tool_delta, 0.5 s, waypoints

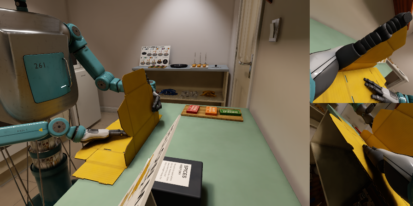R -199 423 645, 34 93 11, 89 -36 28, 32, tips 55 104 75, 27 145 94, 4 157 98. L -59 266 766, -57 16 -81, -82 -8 56, 88, tips 122 -3 32, 21 -107 123, 5 -104 125. Base. Camera 1162, -1 32 95, 100 3 0

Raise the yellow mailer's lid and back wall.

R500492509507500500484t501500500i501491510m500486515 L458548515495480539499t500502498i500500500m498501501 B500500500
